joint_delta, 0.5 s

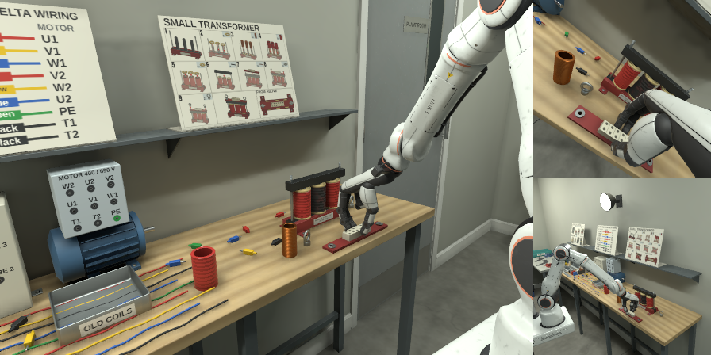R joints 28 19 116 48 30 -91, 599 -180 884, -2 1 -100, 99 15 -2, 25, tips 22 45 177, 34 91 178, 9 91 178, -14 60 80, -31 59 72. Torso joints 497. Camera -58 477 1300, 84 -47 -27, -49 -87 -4

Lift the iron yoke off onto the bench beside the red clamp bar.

R488442441317586669529t500485500i500514500m500514500r500497509l501497508
